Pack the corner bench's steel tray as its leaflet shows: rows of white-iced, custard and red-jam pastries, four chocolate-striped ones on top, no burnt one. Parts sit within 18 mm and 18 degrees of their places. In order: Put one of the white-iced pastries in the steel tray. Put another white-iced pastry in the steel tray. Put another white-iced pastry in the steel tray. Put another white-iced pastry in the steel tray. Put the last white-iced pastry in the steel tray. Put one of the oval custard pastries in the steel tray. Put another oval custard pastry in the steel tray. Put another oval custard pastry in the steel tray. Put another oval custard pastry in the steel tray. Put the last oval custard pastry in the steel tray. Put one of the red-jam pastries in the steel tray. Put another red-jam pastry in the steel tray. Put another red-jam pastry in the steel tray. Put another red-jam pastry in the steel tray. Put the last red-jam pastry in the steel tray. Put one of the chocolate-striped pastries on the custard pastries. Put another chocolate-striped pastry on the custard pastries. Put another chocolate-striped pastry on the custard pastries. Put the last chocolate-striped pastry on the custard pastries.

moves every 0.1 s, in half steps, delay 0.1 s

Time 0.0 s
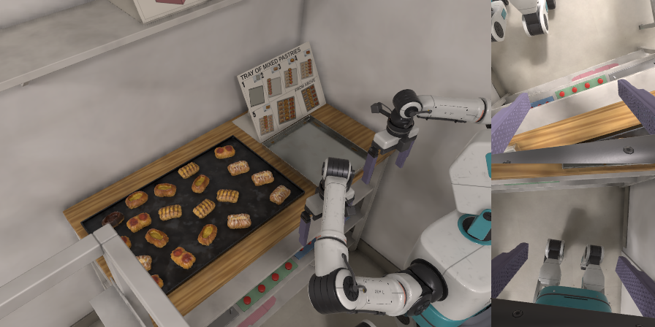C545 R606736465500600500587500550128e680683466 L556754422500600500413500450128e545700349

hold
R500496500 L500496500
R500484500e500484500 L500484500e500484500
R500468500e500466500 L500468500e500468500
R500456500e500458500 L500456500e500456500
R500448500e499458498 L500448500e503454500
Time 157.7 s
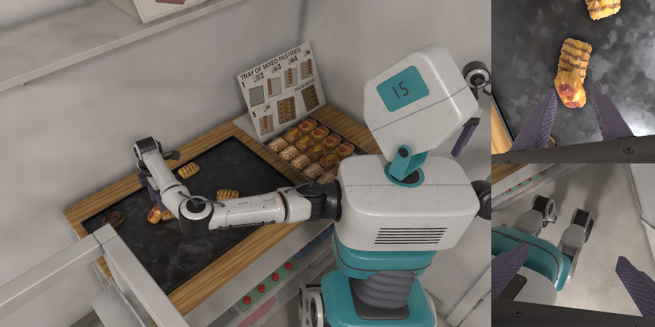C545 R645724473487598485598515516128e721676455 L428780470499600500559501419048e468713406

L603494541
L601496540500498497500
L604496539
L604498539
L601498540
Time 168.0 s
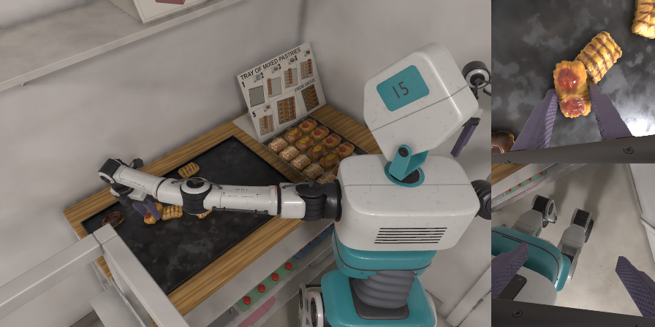C545 R645724473487598485598515516128e721676455 L418794467530595508589476461046e466721430

L518444507
L537440514499502502500
L559454522498504503500
L577472528498506503500e503498438
L591484534500506503500e504506447
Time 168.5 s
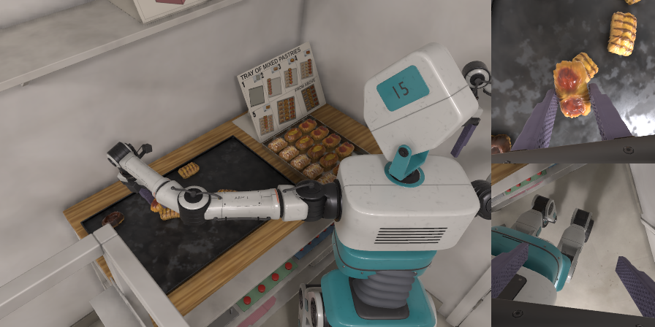C545 R645724473487598485598515516128e721676455 L427781471527596506589477459046e466718419

L598488537502506501500e507502459
L601492537499508502500e506498474
L603492538499508502500
L604494539499506502500
L603496538499506502500
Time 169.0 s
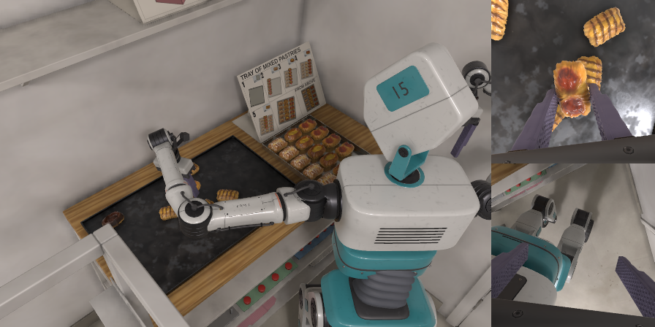C545 R645724473487598485598515516128e721676455 L454778481523597504587481454046e467718409

L603498538502506501500
L604498539502508501500
L603498541499508502500
L601498540499506502500
L601498537500506503500
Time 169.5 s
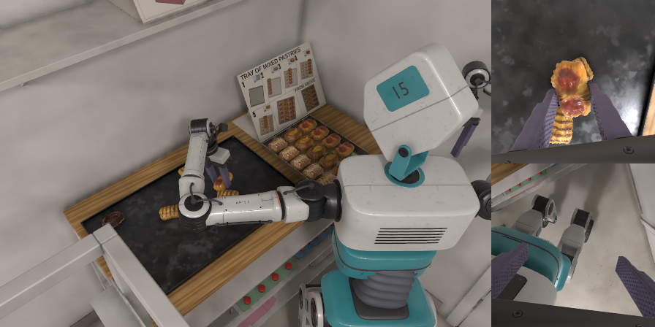C545 R645724473487598485598515516128e721676455 L481777491520598502584484449046e466718414

L601498537500508503500
L600500539499508502500
L601500540499506502500
L601500537500506503500
Re499500502 L601498537502506504500e514500588
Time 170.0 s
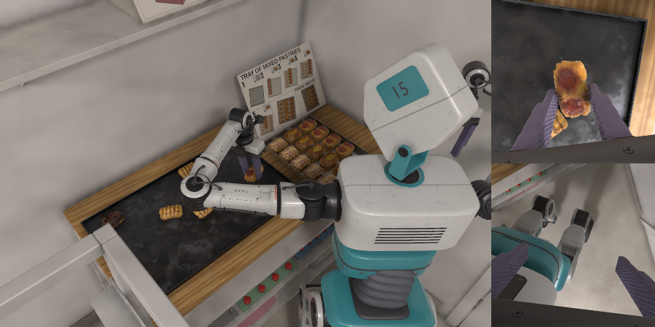C545 R645724473487598485598515516128e721676455 L509777502516599500582487444046e466720432

L600500539500506503500e522496594
L600500539500508503500e531498596
L601502537500508503500e540500598
L600500539502506504500
L600500539502506504500
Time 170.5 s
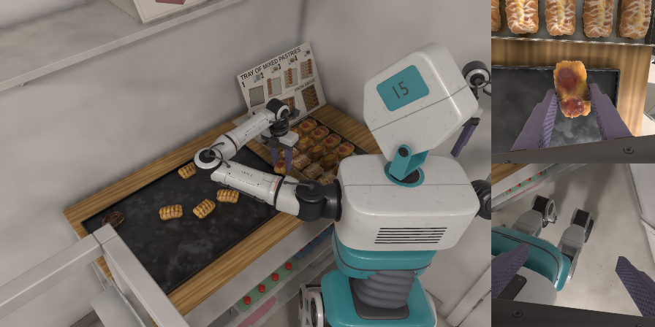C545 R645724473487598485598515516128e721676455 L536777512512599500578490438046e473720458

L601502537500508503500
L600502539500508503500
L600502539500506503500
L600502539502506504500
L600504539503506502500e585492563
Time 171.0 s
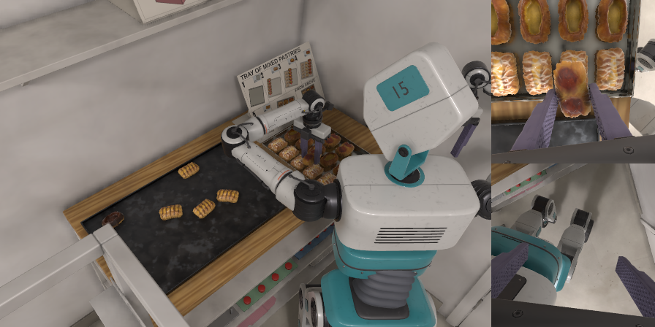C545 R645724473487598485598515516128e721676455 L564777522508600498574493434046e492720483

L598504537503508502500e592490555
L598506537502508504500e597494549
L600508539502506504500e604494542
L600508539503506502500e608496535
L597512539503508502500
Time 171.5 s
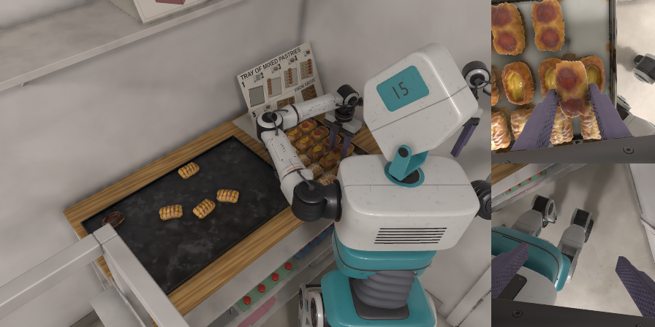C545 R645724473487598485598515516128e721676455 L591779533503600499570497429046e519718499

L593518538502508501500
L576526530502506501500
L554530522503504502500
L527524514
hold
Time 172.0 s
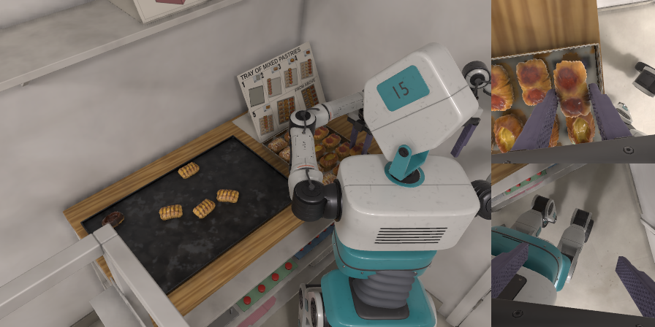C545 R645724473487598485598515516128e721676455 L611785540500600499566500425046e546719503

L500502503
hold
L500500500
hold
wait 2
L501524498500502500500
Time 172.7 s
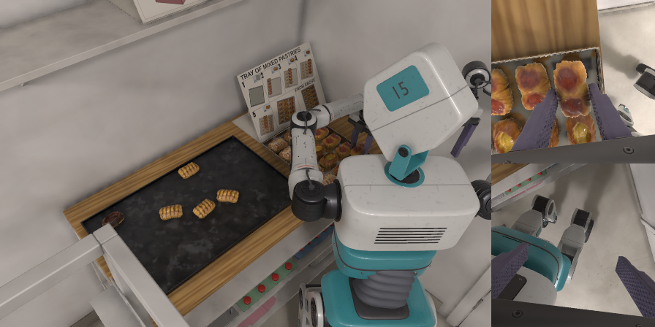C545 R645724473487598485598515516128e721676455 L612786541500600500566500425046e547720503

L502548497
L502552497
L501538498
L500520500
hold
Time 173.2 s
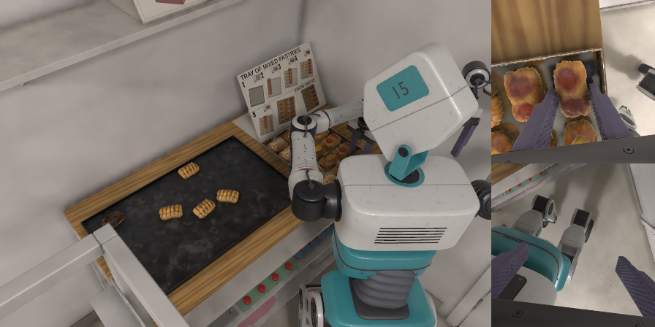C545 R645724473487598485598515516128e721676455 L612795540500600500566500425046e547725502

L500502500
hold
L500502500500500500514
hold
hold
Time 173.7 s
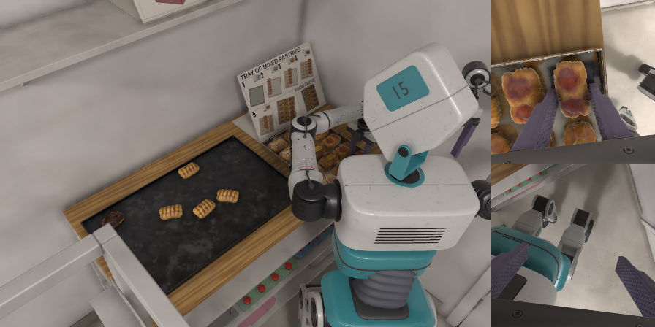C545 R645724473487598485598515516128e721676455 L612796540500600500566500425046e547725502

hold
L500494500
L500468500
L492442497500502500500
L460438486500504500500
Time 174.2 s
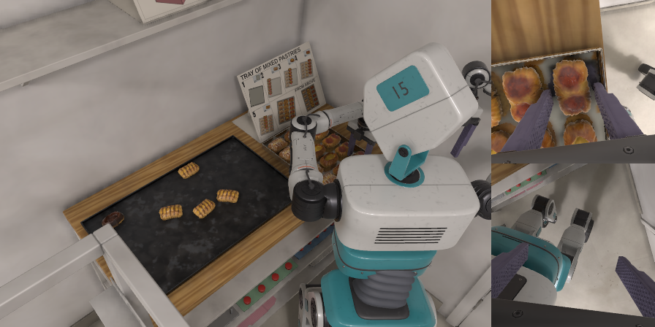C545 R645724473487598485598515516128e721676455 L612794540500600500566500425060e547724502

L429446474501506498500
L408462468501506498500
L401476464501508498500
L397484462500508497500
L396488460500506497500
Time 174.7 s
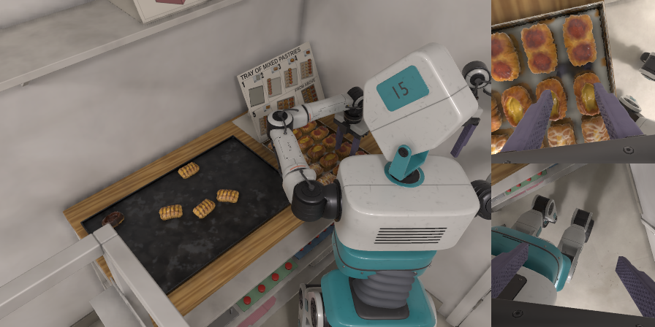C545 R645724473487598485598516516128e721676455 L594781534502600502561501421060e524718500

L396492461500506500500
L397494459500508500500
L396494461498508499500
L396496461498508499500
L396498461498508499500
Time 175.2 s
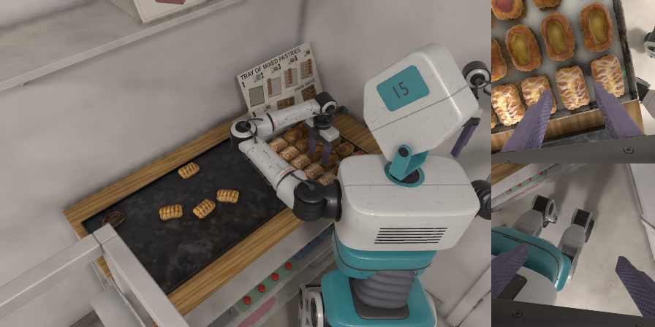C545 R645724473487598485598516516128e721676455 L566778523505600504556501417060e496718487

L397498462500506500500
L397498462500506500500
L397500462501506498500
L397500462500508497500
L399498460498508499500
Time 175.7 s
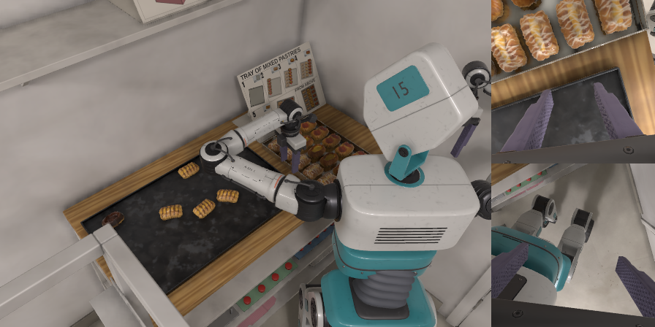C545 R645724473487598485598516516128e721676455 L538778513507600505551501414060e475720462

L397498462500506500500
L399500463500506500500
L397502462500506500500
L397500462501508498500
L399500463500508497500
